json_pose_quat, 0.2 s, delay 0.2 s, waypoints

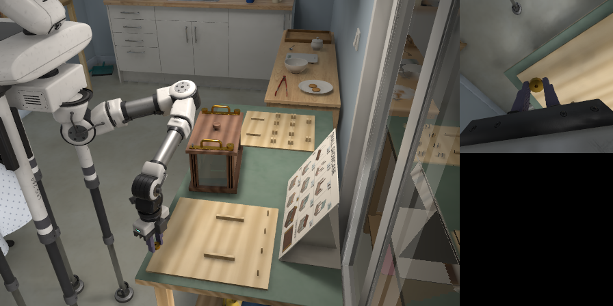R 552 -206 75, 0 0 -100, 33 94 0, 26. Base. Camera 966 -986 965, -18 82 -55, 98 21 -1
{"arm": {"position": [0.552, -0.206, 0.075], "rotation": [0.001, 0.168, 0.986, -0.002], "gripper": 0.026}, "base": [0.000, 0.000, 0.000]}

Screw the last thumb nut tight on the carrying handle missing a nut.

{"arm": {"position": [0.554, -0.165, 0.145], "rotation": [0.001, 0.051, 0.999, 0.001], "gripper": 0.000}}
